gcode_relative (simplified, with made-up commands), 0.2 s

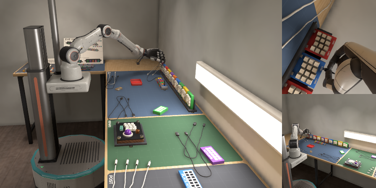R 856 393 126, 74 -60 -30, 62 79 -4, 0, tips 25 55 155, 27 80 157, 9 65 89, -14 61 79, -31 60 72. Base. Camera 351 -1863 659, 12 93 -35, 99 -12 1

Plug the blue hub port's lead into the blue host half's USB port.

G91 G1 X-0.4 Y-0.5 Z-2.8 A0.7 B-1.3 C-0.1 S0.0
